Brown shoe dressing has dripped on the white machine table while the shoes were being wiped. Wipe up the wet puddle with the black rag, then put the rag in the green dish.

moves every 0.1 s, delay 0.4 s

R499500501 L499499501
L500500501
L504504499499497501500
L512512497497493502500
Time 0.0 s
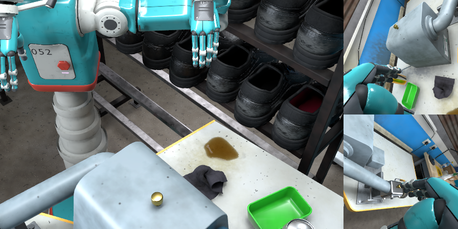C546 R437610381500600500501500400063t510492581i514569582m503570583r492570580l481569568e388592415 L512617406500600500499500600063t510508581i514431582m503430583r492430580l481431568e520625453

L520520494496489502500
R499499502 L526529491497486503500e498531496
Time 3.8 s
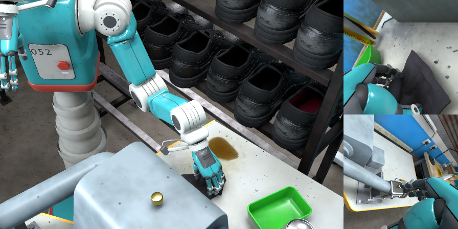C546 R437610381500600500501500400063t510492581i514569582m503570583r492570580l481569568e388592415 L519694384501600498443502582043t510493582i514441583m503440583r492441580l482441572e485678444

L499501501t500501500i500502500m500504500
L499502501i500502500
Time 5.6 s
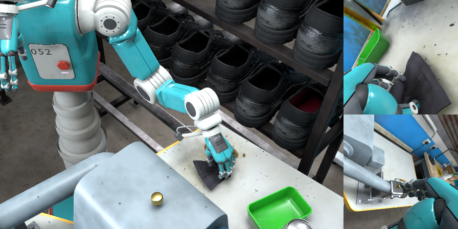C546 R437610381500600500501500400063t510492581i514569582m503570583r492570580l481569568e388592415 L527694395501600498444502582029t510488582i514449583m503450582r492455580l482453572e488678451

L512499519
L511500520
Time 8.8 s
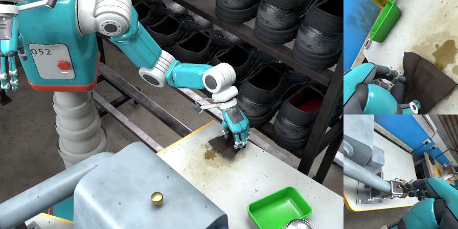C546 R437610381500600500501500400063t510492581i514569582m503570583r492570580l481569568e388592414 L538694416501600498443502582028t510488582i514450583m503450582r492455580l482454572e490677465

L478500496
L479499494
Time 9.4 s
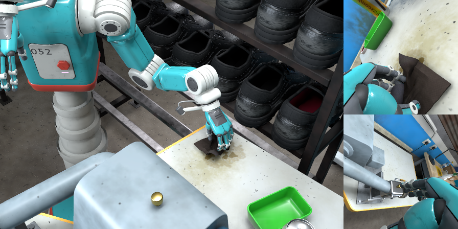C546 R437610381500600500501500400063t510492581i514569582m503570583r492570580l481569568e388592414 L526694414501600498443502582028t510488582i514450583m503450582r492455580l482454572e484680465

L509500484
L515499489
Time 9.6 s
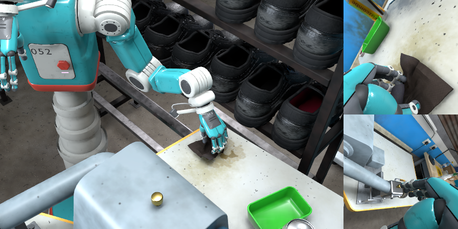C546 R437610381500600500501500400063t510492581i514569582m503570583r492570580l481569568e388592414 L524694412501600498443502582028t510488582i514450583m503450582r492455580l482454572e482680464

L518499496
L519500503
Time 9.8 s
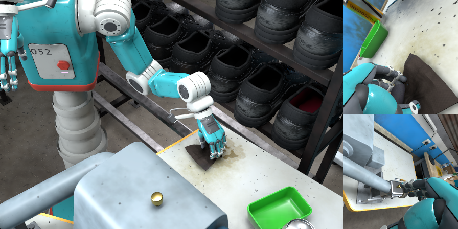C546 R437610381500600500501500400063t510492581i514569582m503570583r492570580l481569568e388592414 L523694407501600498443502582028t510488582i514450583m503451582r492455580l482454572e482681461

L517500510
L513499515
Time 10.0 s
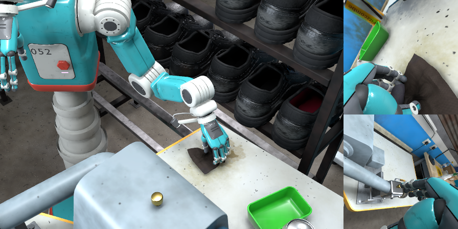C546 R437610381500600500501500400063t510492581i514569582m503570583r492570580l481569568e388592414 L525694403501600498443502582028t510489582i514450583m503451582r492455580l482454572e484680458

L507499519
L500500521
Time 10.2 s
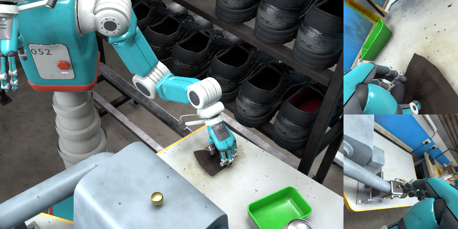C546 R437610381500600500501500400063t510492581i514569582m503570583r492570580l481569568e388592414 L529694403501600498443502582028t510488582i514450583m503451582r492455580l482454572e487679457

L492500520
L486499517
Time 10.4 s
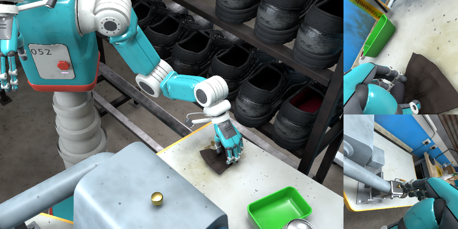C546 R437610381500600500501500400063t510492581i514569582m503570583r492570580l481569568e388592414 L533694405501600498443502582028t511488582i514450583m503451582r492455580l482454572e489678457

L482499512
L480500505
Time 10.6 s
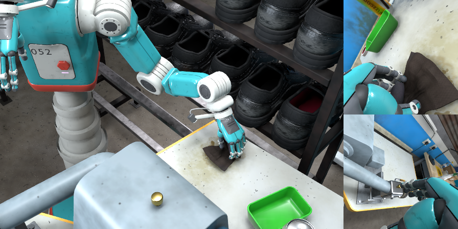C546 R437610381500600500501500400063t510492581i514569582m503570583r492570580l481569568e388592414 L534694408501600498443502582028t510488582i514450583m503450582r492455580l482454572e490678459

L480500497
L481499491e496501501
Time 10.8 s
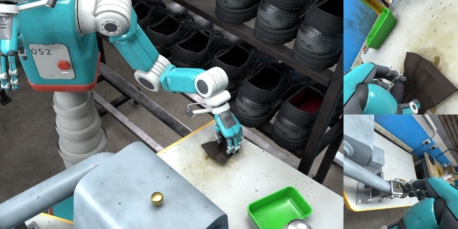C546 R437610381500600500501500400063t510492581i514569582m503570583r492570580l481569568e388592414 L532694413501600498444502582028t510487582i514450583m503450582r492455580l482454572e488678463

L486499486e502500497
L492500482
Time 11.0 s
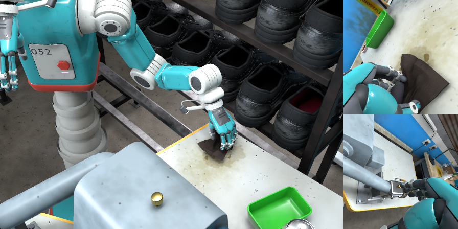C546 R437610381500600500501500400063t510492581i514569582m503570583r492570580l481569568e388592414 L528694415501600498443502582028t510487582i514450583m503450582r492455580l482454572e485679465

L499500481
L505499481
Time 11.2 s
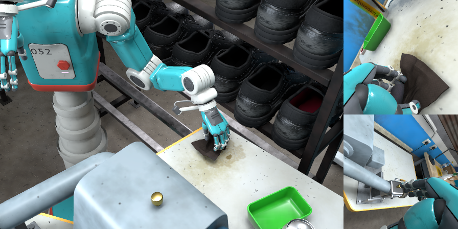C546 R437610381500600500501500400063t510492581i514569582m503570583r492570580l481569568e388592414 L524694414501600498443502582028t510488582i514450583m503450582r492455580l482454572e482680466

L512499485
L516500490
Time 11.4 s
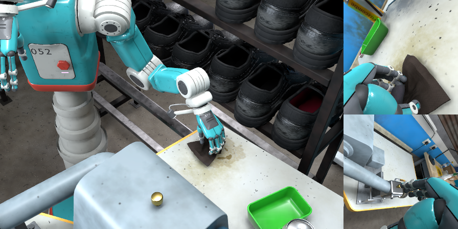C546 R437610381500600500501500400063t510492581i514569582m503570583r492570580l481569568e388592414 L522694410501600498443502582028t510488582i514450583m503450582r492455580l482454572e482680466

L519500497
L519499503
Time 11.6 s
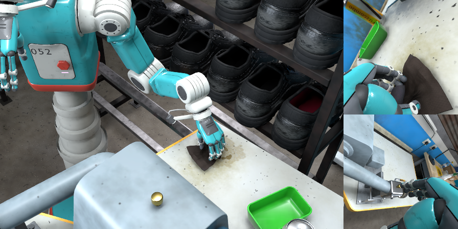C546 R437610381500600500501500400063t510492581i514569582m503570583r492570580l481569568e388592414 L522694406501600498443502582028t510488582i514450583m503451582r492455580l482454572e483680463

L517499510
L514500515
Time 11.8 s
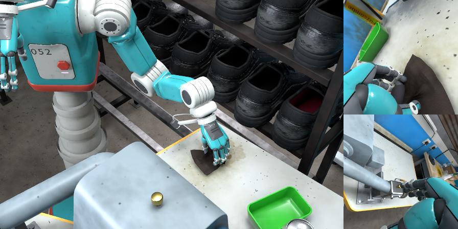C546 R437610381500600500501500400063t510492581i514569582m503570583r492570580l481569568e388592414 L525694403501600498443502582028t510488582i514450583m503451582r492455580l482454572e486680459

L507500519
L501499522
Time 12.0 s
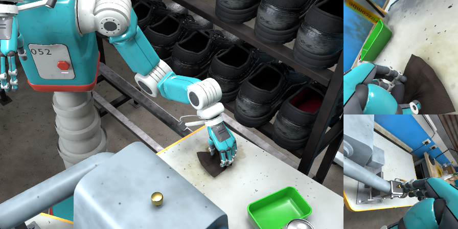C546 R437610381500600500501500400063t510492581i514569582m503570583r492570580l481569568e388592414 L529694402501600498444502582028t510488582i514450583m503451582r492455580l482454572e489678458

L494499521
L488500518
